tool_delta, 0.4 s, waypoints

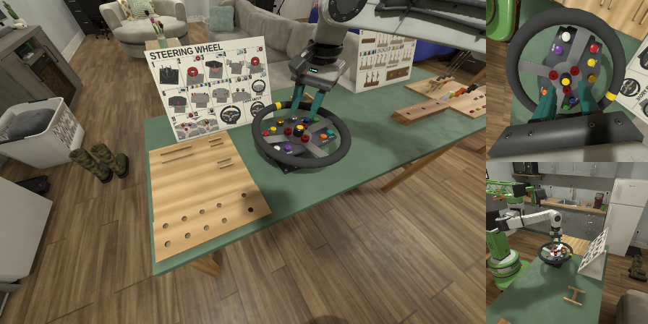R 166 255 389, 0 100 0, -80 0 61, 41. Base. Camera 437, 0 78 63, 100 0 0

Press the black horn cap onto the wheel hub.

R518511448500500500500 B500500500
